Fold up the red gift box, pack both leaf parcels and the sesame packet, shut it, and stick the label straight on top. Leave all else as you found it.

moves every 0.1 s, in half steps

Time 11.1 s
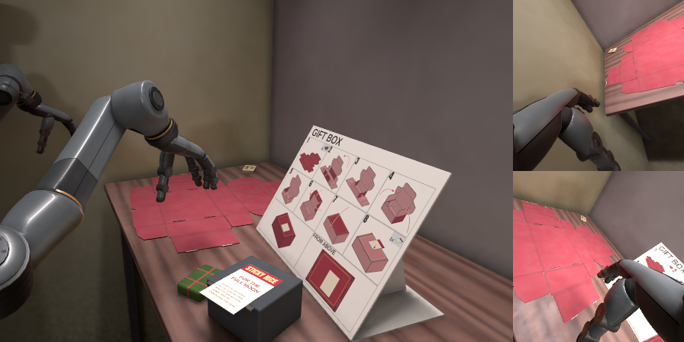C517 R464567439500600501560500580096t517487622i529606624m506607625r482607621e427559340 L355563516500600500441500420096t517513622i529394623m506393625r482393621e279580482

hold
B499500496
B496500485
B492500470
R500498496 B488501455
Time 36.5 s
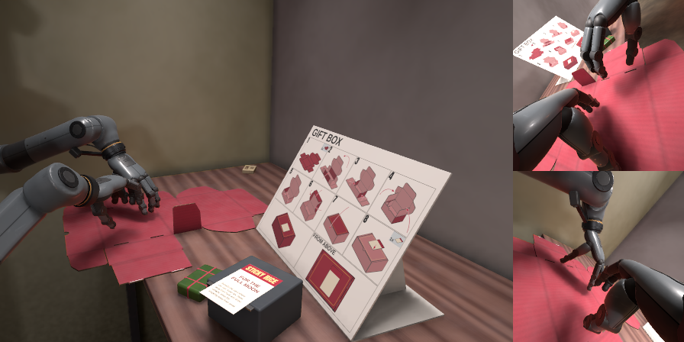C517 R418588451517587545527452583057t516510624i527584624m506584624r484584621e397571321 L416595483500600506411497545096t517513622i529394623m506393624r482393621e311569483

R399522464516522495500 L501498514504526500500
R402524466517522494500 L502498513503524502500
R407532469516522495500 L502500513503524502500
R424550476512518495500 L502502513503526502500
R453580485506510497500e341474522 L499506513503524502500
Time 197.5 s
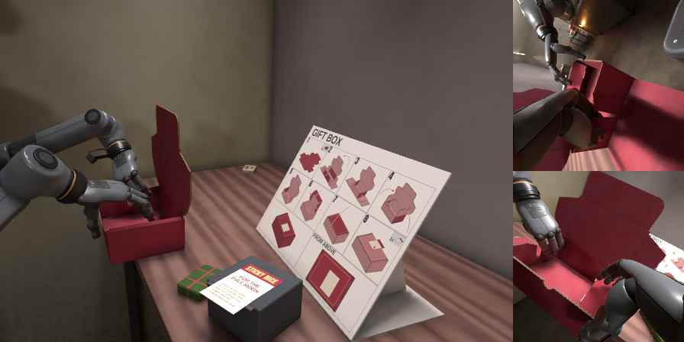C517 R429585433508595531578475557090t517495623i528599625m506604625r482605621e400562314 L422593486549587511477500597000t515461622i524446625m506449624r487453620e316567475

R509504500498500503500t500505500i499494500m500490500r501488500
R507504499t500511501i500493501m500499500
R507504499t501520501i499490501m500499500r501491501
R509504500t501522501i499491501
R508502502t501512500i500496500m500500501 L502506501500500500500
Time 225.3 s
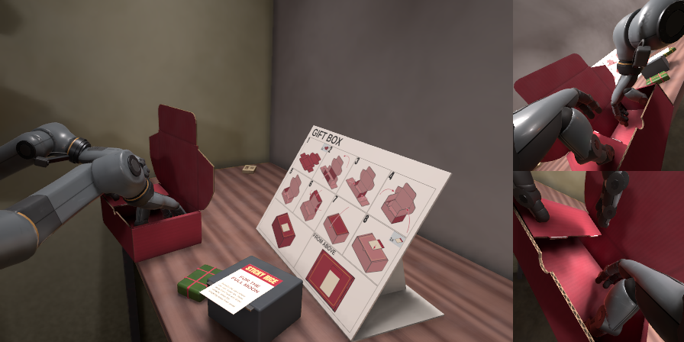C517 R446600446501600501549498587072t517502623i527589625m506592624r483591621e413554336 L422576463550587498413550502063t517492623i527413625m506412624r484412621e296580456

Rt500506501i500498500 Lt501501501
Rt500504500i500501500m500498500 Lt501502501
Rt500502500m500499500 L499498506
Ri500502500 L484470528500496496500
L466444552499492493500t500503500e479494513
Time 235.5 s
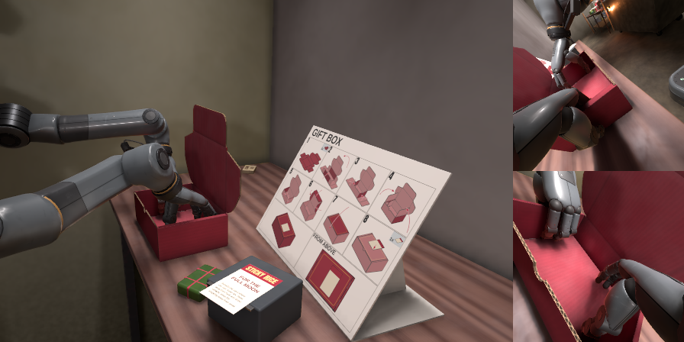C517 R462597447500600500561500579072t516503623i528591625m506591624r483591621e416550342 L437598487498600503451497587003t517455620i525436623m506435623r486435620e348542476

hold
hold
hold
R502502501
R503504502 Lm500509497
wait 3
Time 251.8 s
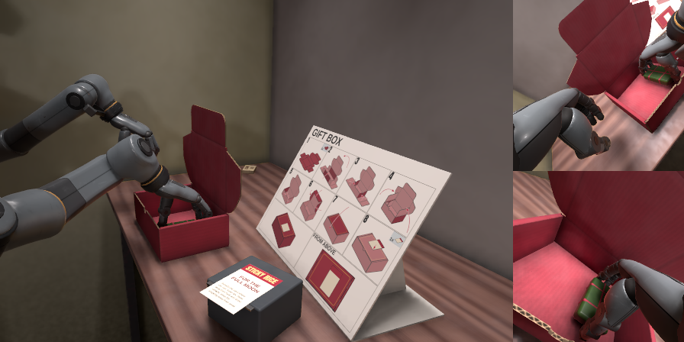C517 R459596452501600501586499551080t516497624i528595626m506592625r483592621e415551350 L420568495500600500404500473032t517477623i526430625m506429624r485429621e318563480

R500516500e500500500
R499514497
R501506498r500497500
hold
Ri500499500
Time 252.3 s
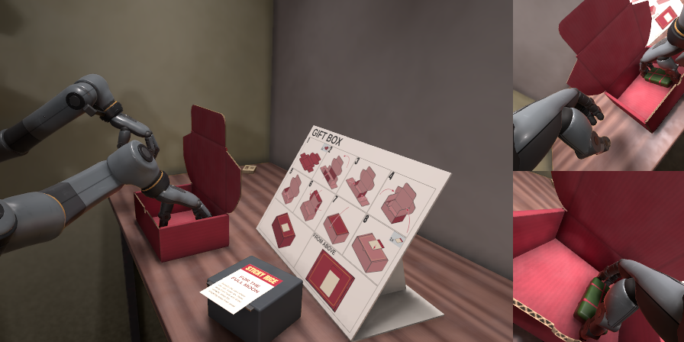C517 R459599452502600501586498551080t517497624i528595626m506592625r483592621e415551349 L420568495500600500404500473032t517477623i526430625m506429624r485429621e318563480

hold
Rt500505501m500496500r500498500
R500500500t500502500m500499500r500499500
Rt500499500i500501500m500501500r500501500
Rt500499500i500502500m500502500r500502500
Rt500498500i500503500m500502500r500502500
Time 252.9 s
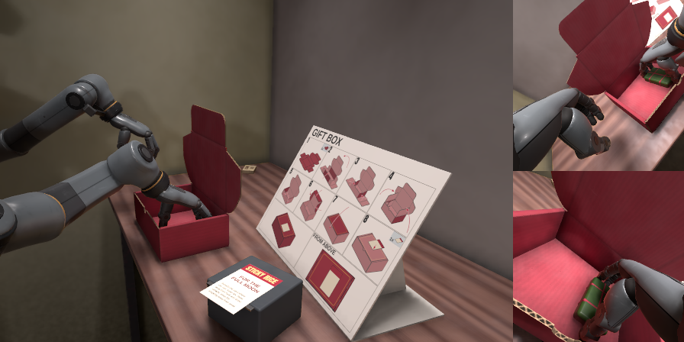C517 R459599452502600501586498551083t517495624i528596626m506593625r483593621e415551349 L420568495500600500404500473032t517477623i526430625m506429624r485429621e318563480

Rt500498500i500503500m500502500r500503500
Rm500502500
hold
hold
hold
R498492499t500501500
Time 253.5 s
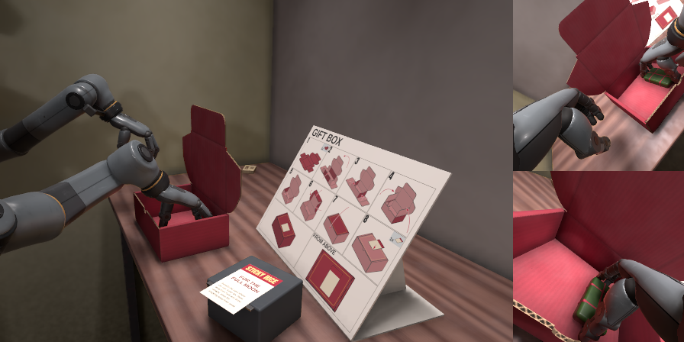C517 R459599452502600501586498551089t517492623i528599626m506596625r483596621e415551349 L419568495500600500404500473032t517477623i526430625m506429624r485429621e318563480

R497452498
R495410497
R495390497m500502500r500502500
R495398497i500501500m500506500r499506500e522462501
R497436498t500499500
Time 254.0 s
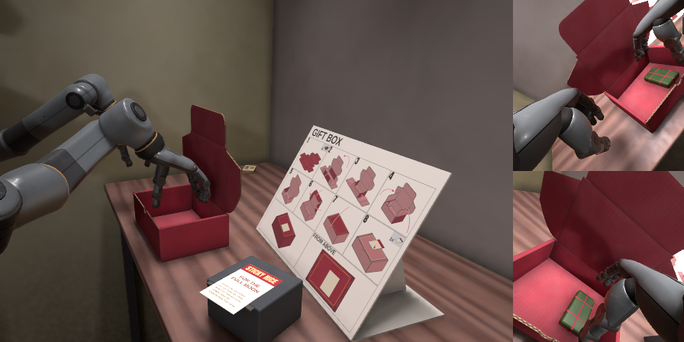C517 R458575451502600502586498551089t517493624i528599626m506600625r483599621e419545349 L419568495500600500404500473032t517477623i526430625m506429624r485429621e318563480

R498478499i500502499
Rt500499500
hold
R504500493
R517500457500506500500
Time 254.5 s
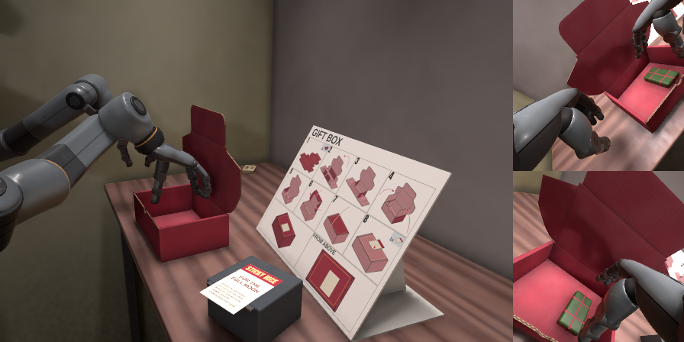C517 R458575450501600501586498550090t517492623i528597626m506602625r483601621e420544348 L419568495500600500404500473032t517477623i526430625m506429624r485429621e318563480

R534498418500514500500
R543498398500516500500
R544496396500516500500
R543498398498516499500e494490424
R541498401498516499500
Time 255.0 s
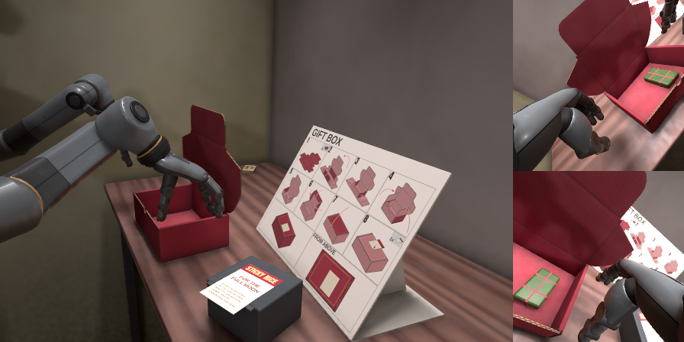C517 R470574422502600501593498537090t517492623i528597626m506602625r483601621e419544329 L420568495500600500404500473032t517477623i526430625m506429624r485429621e318563480

R544496401500516500500
R545496399500516500500
R543496398500516500500
R541498401498516499500e484478438
R547498403498516499500
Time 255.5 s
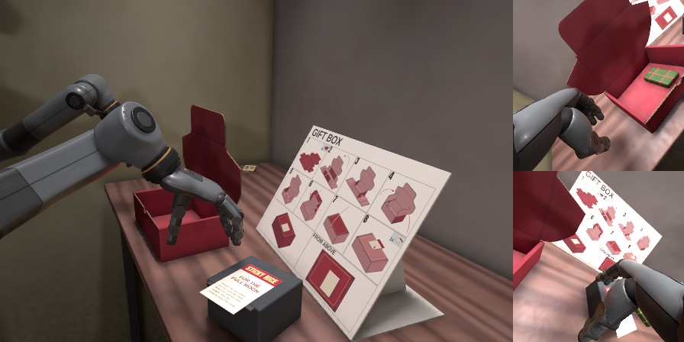C517 R482573395503600501597497522090t517492623i528597626m506602625r483601621e414540310 L420568495500600500404500473032t517477623i526430625m506429624r485429621e318563480

R552498406500516500500
R561500410499516502500
R567500416500516500500
R573500417500516500500
R574502420498516499500
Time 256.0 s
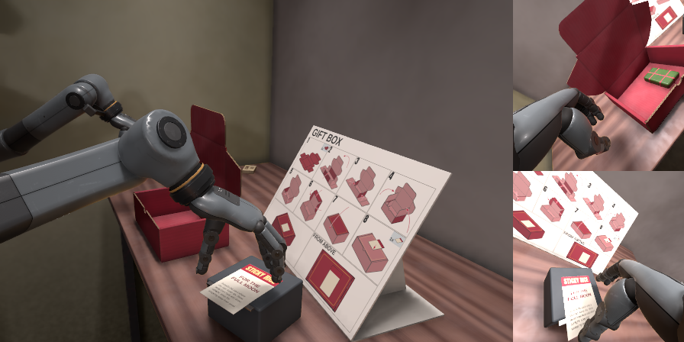C517 R498573373502600501600498509090t517492623i528597626m506602625r483601621e412536302 L420568495500600500404500473032t517477623i526430625m506429624r485429621e318563480

R574500420498516499500e507482499
R575502418499516497500
R573506422501516498500
R572512423501516498500
R574518420500516500500
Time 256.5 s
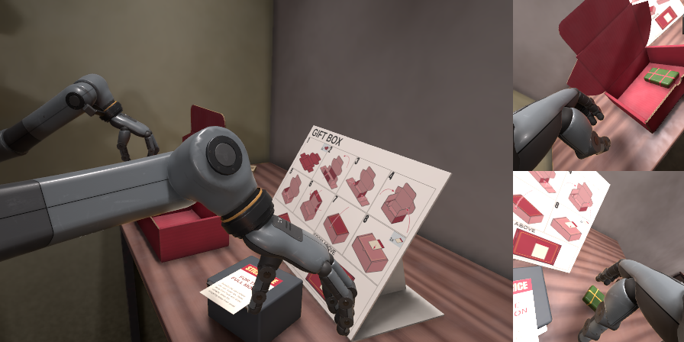C517 R521576349502600500600498492090t517492623i528597626m506602625r483601621e415533305 L419568495500600500404500473032t517477623i526430625m506429624r485429621e318563480

R572522423498516499500
R567534437499514497500
R558544450499512497500
R534532471
hold
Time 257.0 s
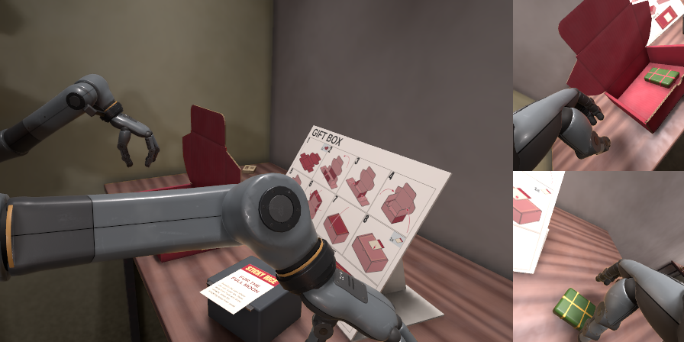C517 R535584335502600500598498482090t517492623i528597626m506602625r483601621e421533318 L420568495500600500404500473032t517477623i526430625m506429624r485429621e318563480

hold
hold
R501520507500502500500t500502500i500503498m500498499r500498500
R499542513t500505500i500501498m500496499r500496500
R498552515t500505500m500496500r500496500
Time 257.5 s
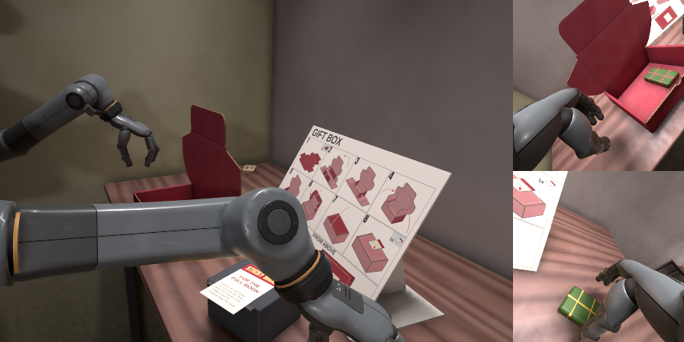C517 R534588337502600499598498482087t517495624i528597626m506600624r483600621e421535320 L419568495500600500404500473032t517477623i526430625m506429624r485429621e318563480

R500550509t500505500m500494500r500496500
R501548507t500504500i500498499m500494500r500496500
R501546507t500505500i500495500m500495500r500495500
R502528505t500504500i499494500m500495500r500495500
R501508503t500504500i499494500m500495500r500495500
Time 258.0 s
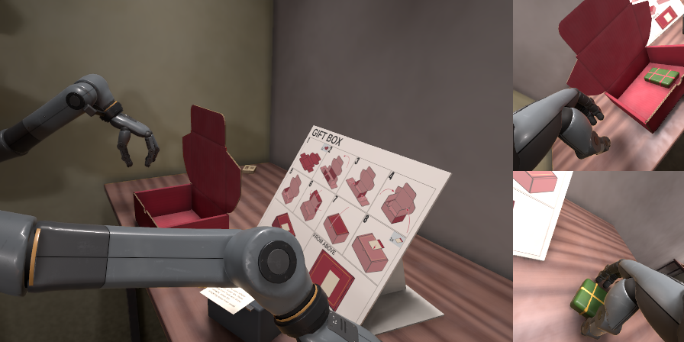C517 R535600339502600499598498482073t517502624i528592625m506591624r483592621e421538327 L420568495500600500404500473032t517477623i526430625m506429624r485429621e318563480

Rt500504500i499494500m500495500r500495500
Rt500504500i499494500m500495500r500495500
Rt500504500i499494500m500495500r500495500
R500500500500502500500t500504500i499495500m500495500r500495500
Rt500504500i499494500m500495500r500495500
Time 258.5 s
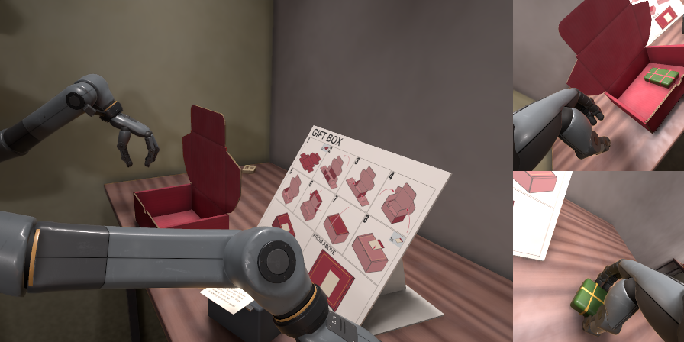C517 R534600339502600499598498481059t517507624i527583625m506584624r484585621e421539327 L420568495500600500404500473032t517477623i526430625m506429624r485429621e318563480

Rt500504500i499495500m500495500r500495500
R500498500t500499500i500495500m500495500r500495500
Rt500498500i500500501m500495500r500495500
Rt500502500i500499500m500501500r501494500
Rt500509500i500498500m500501500
Rt500513499i500495499m500501500r500499500
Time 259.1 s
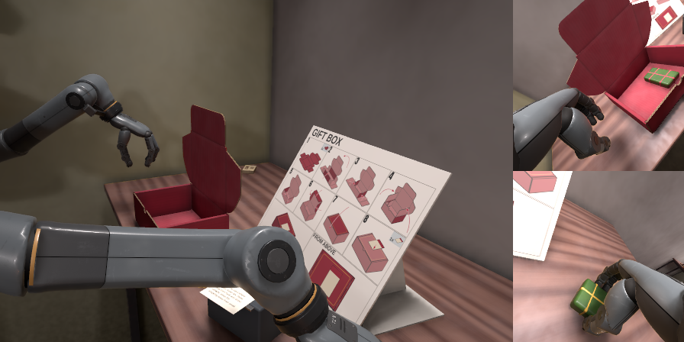C517 R535600339502600499598498481056t517507624i527580625m506580625r485578621e421539327 L420568495500600500404500473032t517477623i526430625m506429624r485429621e318563480

Ri500495499m500498499r500498499
R500498500t500511499i499493499m500496499
R500488500i499492499
R500470500t500510500
R498436499e499478465
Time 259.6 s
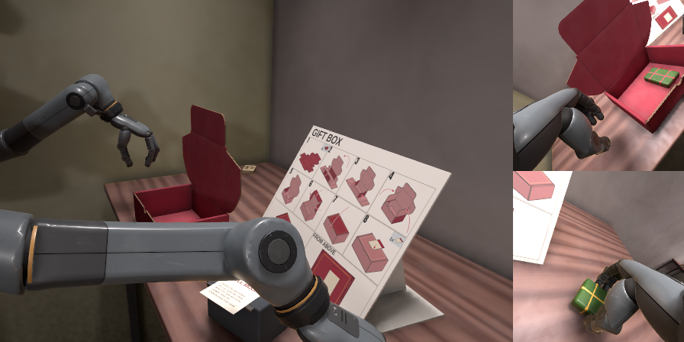C517 R535596339502600499598498481052t517510624i526578624m506579624r485578621e421538326 L420568495500600500404500473032t517477623i526430625m506429624r485429621e318563480

R494408503500498500500m500498500r500498500
R472402514500494500500
R450416529500492500500
R432436545500488500500
R424456559499486502500
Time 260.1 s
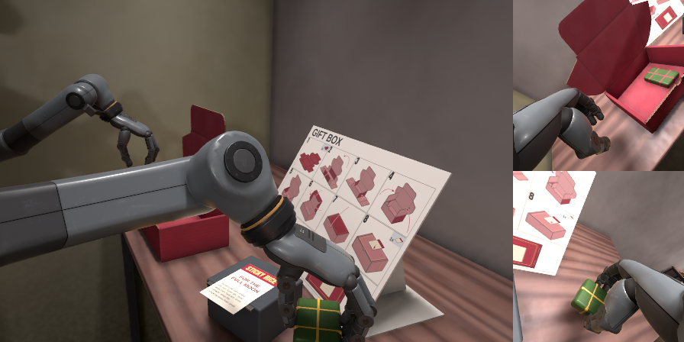C517 R523574346504600499599496488052t516510624i526578624m506579624r485578621e417533309 L420568495500600500404500473032t517477623i526430625m506429624r485429621e318563480

R426478571499486502500e481496464
R430492580501486503500
R433500584501486503500
R435502588502486501500
R436502586502486501500t501511499i500494500
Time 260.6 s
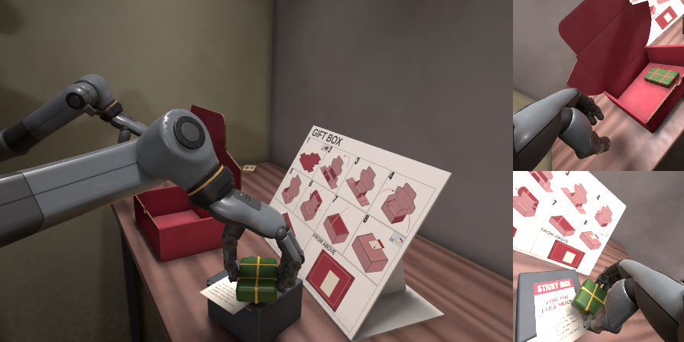C517 R505572368503600500600497501051t516510624i526578624m506579624r485578621e413535304 L420568495500600500404500473032t517477623i526430625m506429624r485429621e318563480

R436500583499486502500
R435500585499486502500
R437500584500486500500e507510520
R440500588502486501500e511510526
R442500589501484503500
